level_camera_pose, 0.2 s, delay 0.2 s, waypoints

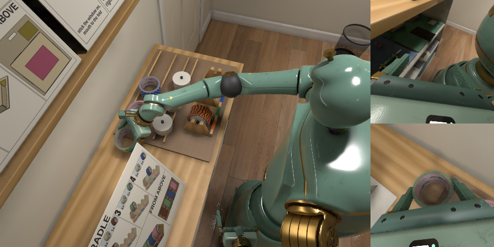R -245 910 471, -61 77 -21, -45 -11 89, 93. L 172 1027 206, -4 47 88, 100 4 2, 110. Camera 1823, -1 86 51, 100 1 0
R439727368439577479455489589093 L543757302496547588600504502110

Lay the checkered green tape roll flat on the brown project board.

R441710375433572484467490594083
